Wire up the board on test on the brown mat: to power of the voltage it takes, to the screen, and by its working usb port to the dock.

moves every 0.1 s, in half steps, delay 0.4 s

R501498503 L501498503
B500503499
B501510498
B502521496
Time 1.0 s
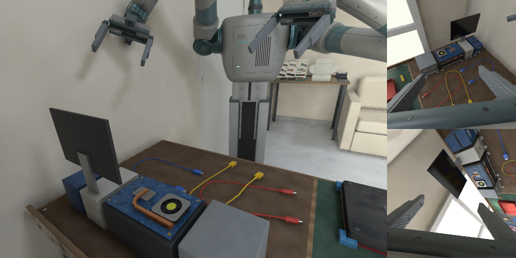C521 R443497403494556417593534516128e511405444 L549500384432564464445488583128e661505390

B503532494
B504542492
B505550491
B505557489
B505562488
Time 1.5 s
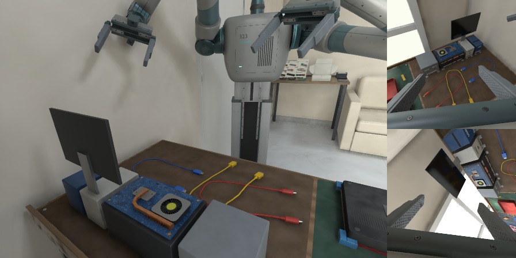C521 R446498402494556417593533515128e514405443 L552500383432564465446488583128e664505388

B506566487
R501498503 L501498503 B507568487
B507568487
B506566487
B506563487
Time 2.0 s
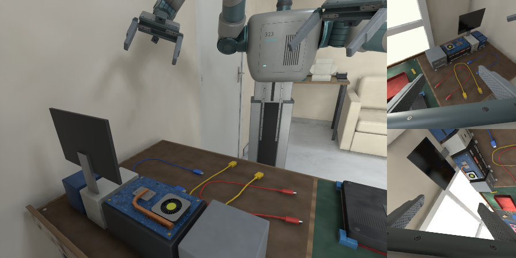C521 R470497397490556418593534512128e537405437 L575500374430564468449488585128e685505376

B505559488
B504552490
B504544492
B503535494
B502525495
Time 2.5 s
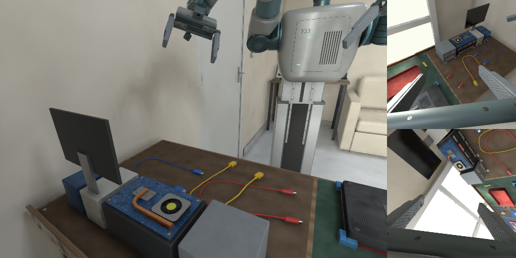C521 R498497390486556418594534507128e567405426 L602500362429564471454488588128e712505358

B501514497
hold
hold
hold
hold
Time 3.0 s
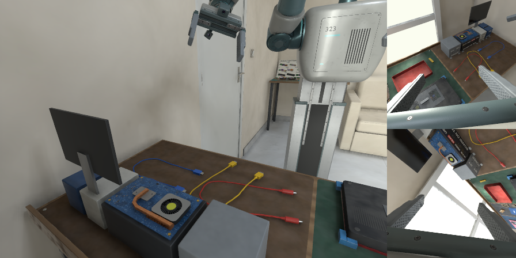C521 R514497386484556419594534505128e585405420 L617500355428564473456487589128e728505347

hold
hold
hold
hold
hold
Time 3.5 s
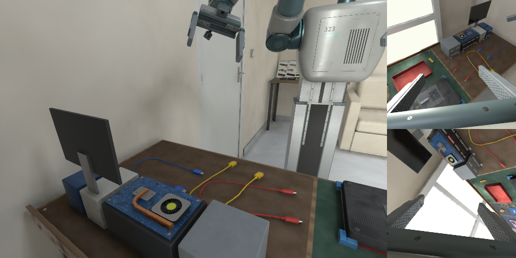C521 R513497386484556419594534505128e586405419 L616500355428564473456488589128e728505347

hold
hold
R498500503
R494502506501502498500
R489504508e494514485
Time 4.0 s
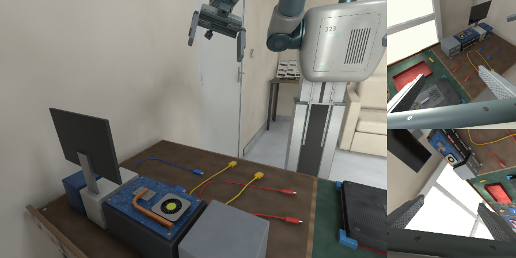C521 R513497386484556419594534505128e586405419 L617500355428564473456488589128e729505347

R485504510503502499500e495518484
R483506511503502499500e494522478
R480506512504504497500e493522480
R476508514504506497500e489524478
R472510517506506497500e489528475
R469512519506506497500e486532472
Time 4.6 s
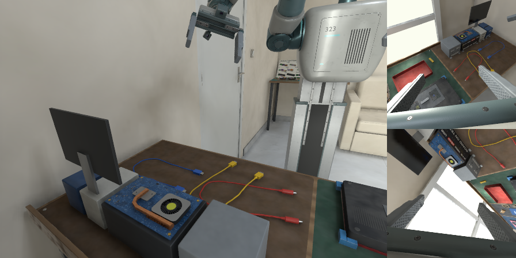C521 R511498387483557420594533504128e585407418 L617500355428564473456488589128e729505347

R468512521509506496500e484536471
R467514523509506496500e483540468
R464514524509508496500e483544468
R462516527509508496500e480548466
R461516529511508497500e480552466
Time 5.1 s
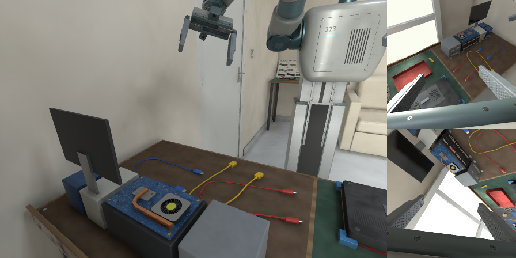C521 R506500390482561423595531502128e582411414 L617500355428564473456488589128e729505347

R459516532514508496500e481556464
R459516532514510496500e481560464
R458516534516510495500e479566463
R460516535516510495500e480570462
R461514538519510495500e479574463
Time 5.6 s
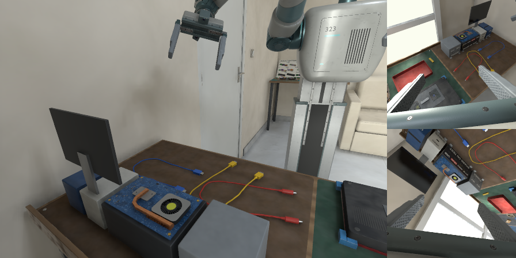C521 R498504395480567429596528499128e578420408 L617500355428564473456488589128e729505347

R463514539521512496500e481578464
R463514539524512495500e480582466
R466514536524512495500e482588467
R468514537525512496500e481594469
R472514537528512495500e484596471
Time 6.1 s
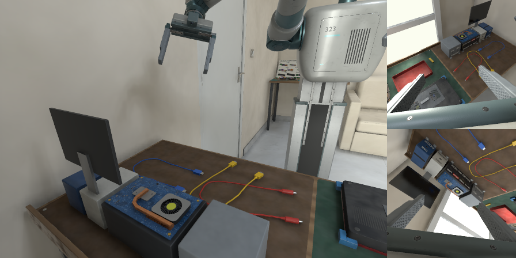C521 R489507402478576439597524495128e574433400 L616500355428564473456488589128e729505347

R475512537530514496500e484598475
R479512534532514495500e485604478
R483512531534516496500e487606482
R486512529536516497500e484612487
R490512526538516498500e490614490
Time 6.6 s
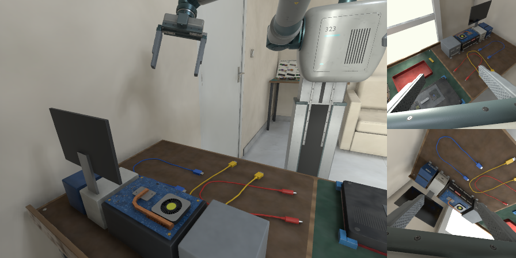C521 R482511410477587457597521491128e569451394 L616500355428564473456488589128e729505347

R495512522539518499500e490618494
R501514519541518500500e490618501
R505514516543520501500e495618504
R508514514544520504500e496624511
R509512512544522508500e495626518
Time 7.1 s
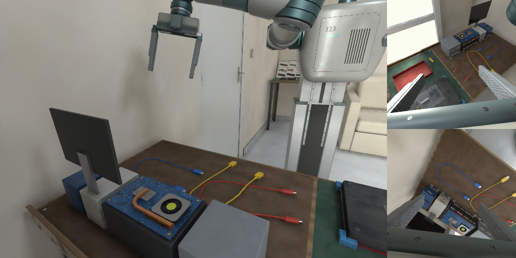C521 R478513416476596485596522485128e566473390 L616500355428564473456488589128e729505347

R507504508542520514500e491622525
R502492505540518522500e487618532
R495476502534514530500e481608538
R487456499524508539500e473592540
R480436496517500544500e465576542
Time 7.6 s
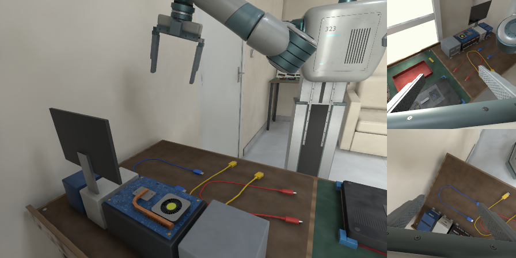C521 R479516418474594520593530479128e565499392 L616500355428564473456488589128e729505347

R476418486510490549500e458562543
R478404478509482551500e452550545
R483398468508476552500e449544547
R494398458510470551500e450542550
R505406446511466550500e450540550
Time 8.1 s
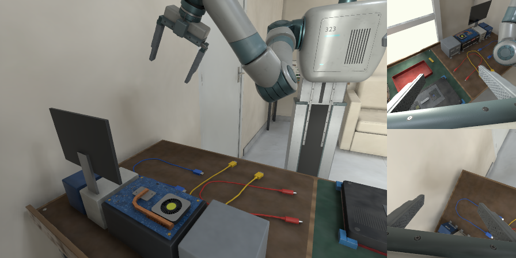C521 R477509418453578541580557481128e560521399 L616500355428564473456488589128e729505347

R520416435515462547500e451538551
R532430426518460546500e452538553
R546446418523458545500e455538557
R557464410528456541500e455536560
R568486407531454538500e457534561
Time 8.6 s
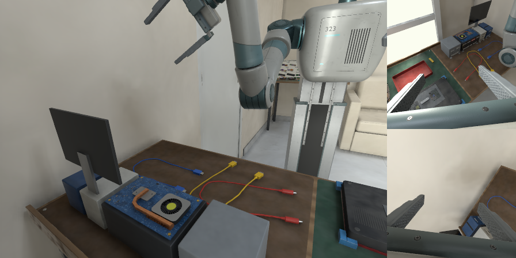C521 R475488409421551533554584500128e549531409 L616500355428564473456488589128e729505347

R576506405534452533500e459532562
R584530407538450530500e460532565
R589554410541450525500e459528566
R594578417545450523500e462528568
R596598425547450519500e462524568
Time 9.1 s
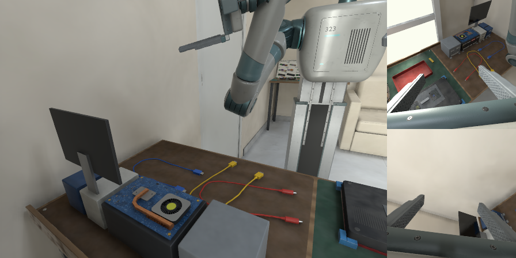C521 R486479390402519511521593530128e539539422 L616500355428564473456488589128e729505347

R597618440550452516500e464522569
R598636456552454513500e466520570
R595654473556454510500e467516571
R593672490561454506500e468514574
R587696507571454503500e464510578
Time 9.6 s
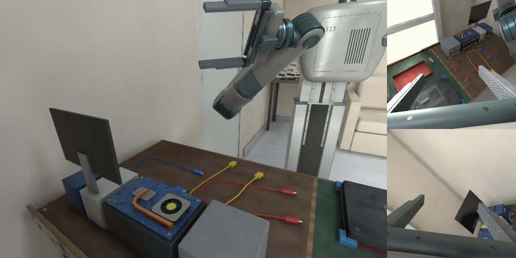C521 R506494371403502477488579560128e530545436 L616500355428564473456488589128e729505347

R570710523584456501500e464504578
R543700530590460499500e465496572
R513668530584468496500e468490558
R492632523576474494500e471486544
R478602515568478492500e476484530
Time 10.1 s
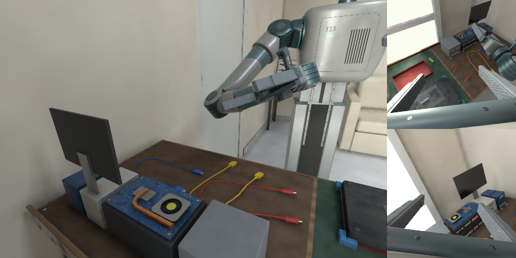C521 R525530367415513449459545579128e523549452 L616500355428564473456488589128e729505347

R471580507560478490500e477482524
R469562503552480488500e480482519
R467550502547480485500e481482517
R470540501541480484500e483484514
R472532501537480484500e484484512
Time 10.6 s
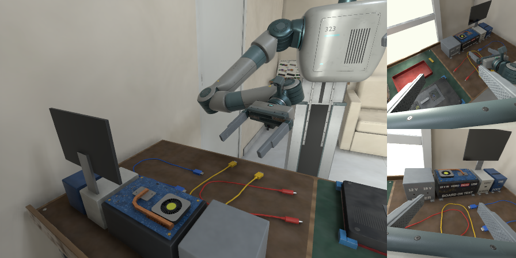C521 R526562372428546449441497581128e516547464 L616500355428564473456488589128e729505347

R478524499532480483500e487486511
R480518498527480481500e488484509
R483512497522480480500e487486511
R487508499520480481500e487486511
R489502499515480481500e491488509
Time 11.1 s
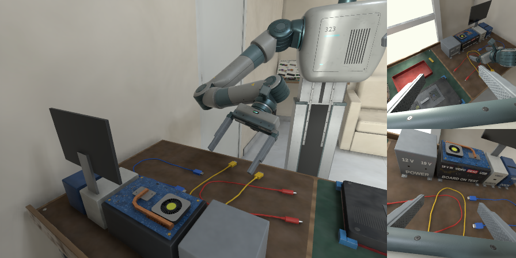C521 R519573372441569458428479567128e512543469 L616500355428564473456488589128e729505347

R492498498512480482500e491488509
R494496499511482481500e491490509
R497492498508484482500
R497490496504484484500
R500488496503486486500e495492504
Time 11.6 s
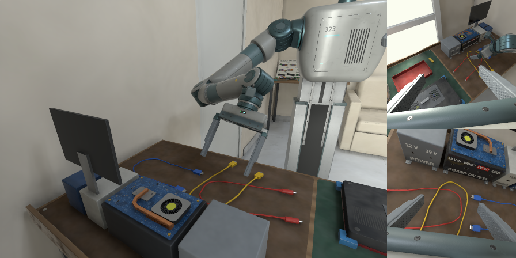C521 R516576371458582462416481552128e509540471 L616500355428564473456488589128e729505347

R499488497502486488500e495494504
R501488498501488487500e497496505
R501486498500488488500e496494503
R502486497499490490500
R502486497500492491500
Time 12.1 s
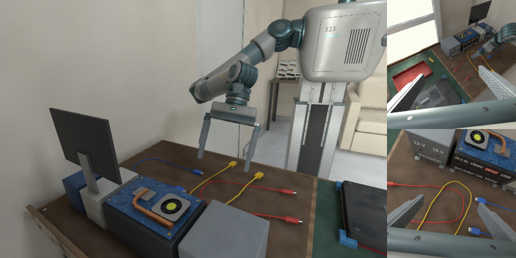C521 R515574370473589462409490540128e507537473 L616500355428564473456488589128e729505347

R501488498499494493500
R501488498498494495500
R503492499497496496500
R503494499499496497500
R502496501
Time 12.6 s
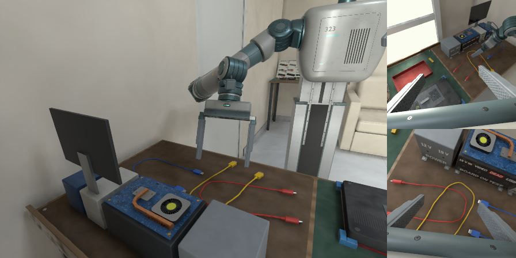C521 R515572369484591461406497533128e506536475 L616500355428564473456488589128e729505347

hold
hold
hold
hold
R503496502
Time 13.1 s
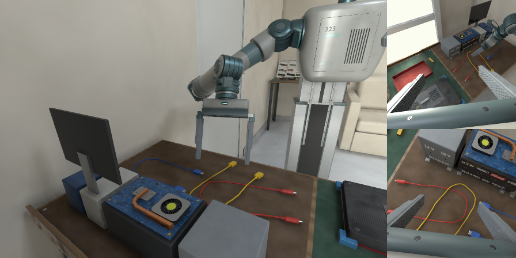C521 R515571369487591460405500530128e505535475 L616500355428564473456488589128e729505347

R505496503
hold
R503496502
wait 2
R505500498500494500460
R513502493500488500460
R522508485500476500460
R533512477500466500460
R539516471498456499460
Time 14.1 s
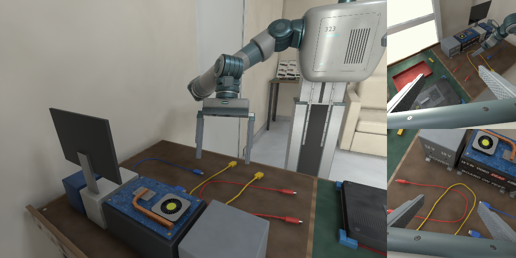C521 R515571369487591460405500530128e505535475 L616500355428564473456488589128e729505347

R543516469498452499472
R543516469498452499500
R543516469497452501500
R543518469497452501500
R544518470498450499500
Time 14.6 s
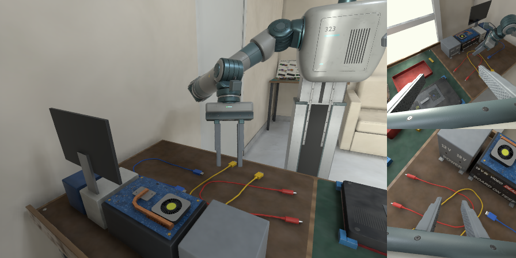C521 R520573365497591458400500508032e506535474 L616500355428564473456488589128e729505347

R544518470500450500500
R543516471500452500500
R543518471500452500500
R543518471498452499500
R542516473498450499500
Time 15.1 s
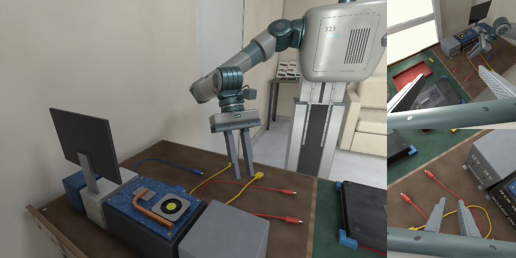C521 R529578358512590459404500472029e508536468 L616500355428564473456488589128e729505347

R542518473497450501500
R542516473497452501500
R542518473498452499500
R541516472498452499500
R540518474500452500500
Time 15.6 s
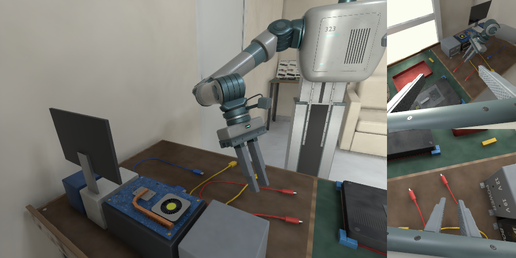C521 R538582351527590466421501439029e511537459 L616500355428564473456488589128e729505347

R539516476500452500500
R538516477500456500500
R530512482500464500500
R521508487499474502500
R512502495
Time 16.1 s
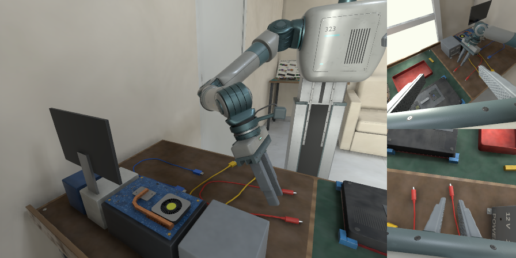C521 R547587345538590477447500415029e516536447 L616500355428564473456488589128e729505347

hold
hold
R499498502498500499500
hold
hold
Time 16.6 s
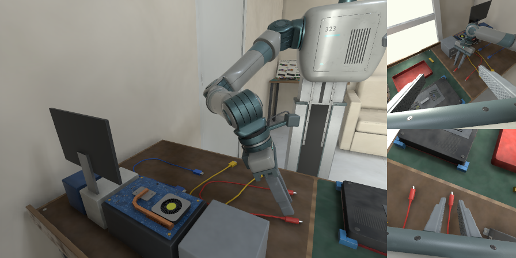C521 R552589342542590486467500406029e522535437 L616500355428564473456488589128e729505347

hold
R504506500
R509516500
R514530499500498500500
R517540498
R515540497
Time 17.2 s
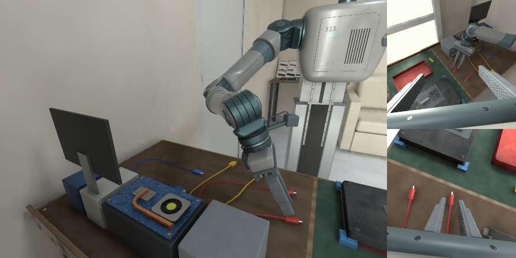C521 R552589342542590485467500405029e522535437 L616500355428564473456488589128e729505347

R514532496500498500500
R508518498
R504506500
hold
R501498503500500500471
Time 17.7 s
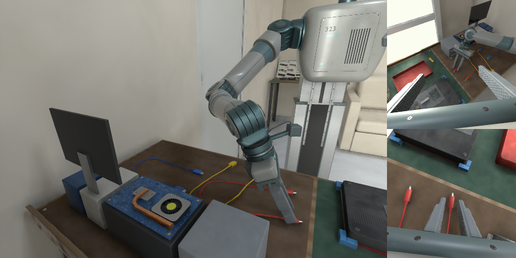C521 R554596341542590486468500405029e524538436 L616500355428564473456488589128e729505347

hold
hold
hold
hold
hold
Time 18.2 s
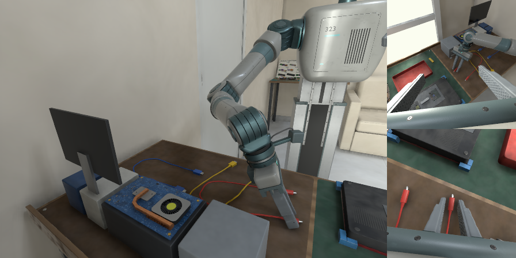C521 R555598341542589486469500405027e526539435 L616500355428564473456488589128e729505347

R499486502499502502500
R496476503499506502500
R489468503500518500500
R481468505500530500500
R473470508501540498500
R467470509500544500500
R463476509499546497500
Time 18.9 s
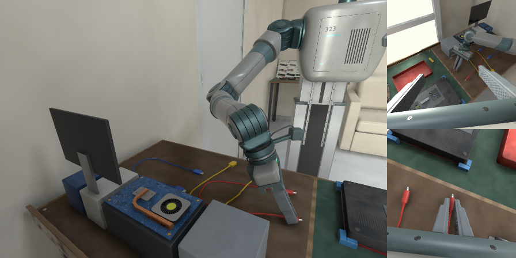C521 R554596341542590485467500406011e525538436 L616500355428564473456488589128e729505347

R462480511498546499500
R462486511498546499500
R462490511500546500500
R462492511500546500500
R459494512500546500500
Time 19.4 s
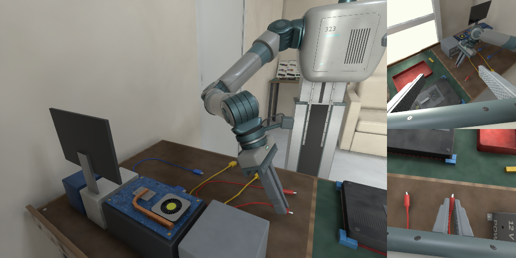C521 R548590342536589474440500420011e520539444 L616500355428564473456488589128e729505347

R456492512498548499500
R456494514498548499500
R456494514500546500500
R456496514500546500500
R456494514500546500500
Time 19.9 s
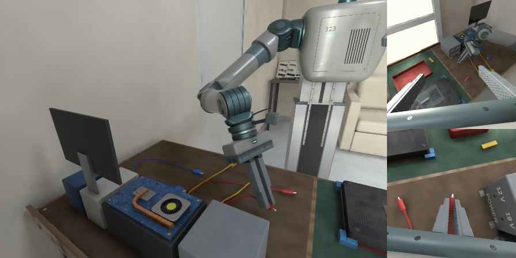C521 R539589344525589463417500445011e516540453 L616500355428564473456488589128e729505347

R455494516499548502500
R455494516499548502500
R455494516499546502500
R455496516500546500500
R454494518500546500500
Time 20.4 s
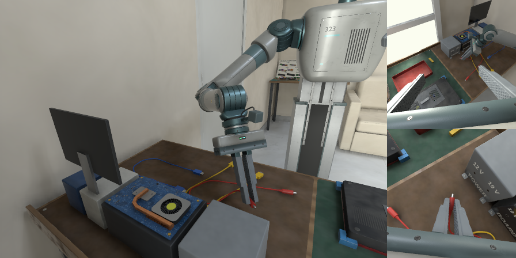C521 R529588347511589456403500477011e514542460 L616500355428564473456488589128e729505347

R454494518500548500500
R455494519499548502500
R456496517499548502500
R458496513499546502500
R461496508499544502500
